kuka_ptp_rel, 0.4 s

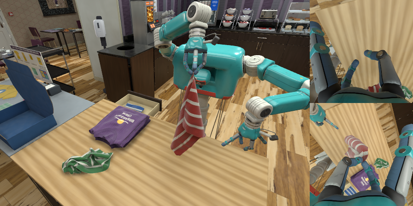R joints 120 14 -58 47 -93 98 -47, 517 68 1335, 38 15 -91, 32 -95 -2, 1, tips 0 -5 122, 96 0 108, 0 9 122, -96 0 109. L joints 66 67 -62 102 -92 89 81, 462 323 1004, -1 0 -100, 84 55 -1, 22, tips 0 18 123, 96 0 109, 0 -18 123, -97 0 108. Torso joints 508. Base. Camera 1112 249 1590, -71 -44 -55, -51 86 -2

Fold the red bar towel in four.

R: PTP_REL {A1 0.31, A2 -0.42, A3 -0.39, A4 -1.32, A5 0.27, A6 -0.26, A7 -14.12}
R: GRIP(0.0)
L: PTP_REL {A1 -0.02, A2 0.18, A3 0.13, A4 0.12, A5 -0.05, A6 -0.08, A7 2.17}
L: GRIP(22.0)
